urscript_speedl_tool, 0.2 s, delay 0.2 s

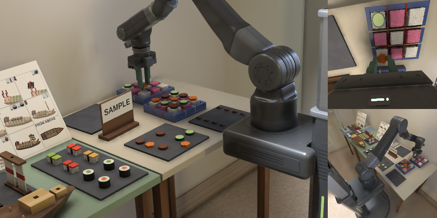R -124 720 2039, 0 100 0, 72 0 70, 28. Base. Camera 800, -2 38 93, 100 6 0

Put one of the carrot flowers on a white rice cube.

speedl(in_tool([0.002, 0.000, 0.022, 0.00, 0.00, 0.02]), a=5)
rq_move(195)
set_base([0.000, 0.000, 0.00])
